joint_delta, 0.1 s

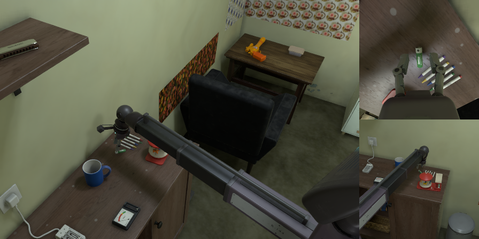R joints -33 207 207 14 -82 -61, 800 536 54, -1 28 -96, 100 4 0, 36. Torso joints 541. Camera -245 597 1163, 70 -24 -67, -29 -96 5

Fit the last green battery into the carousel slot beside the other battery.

R501499499506503498500 T472
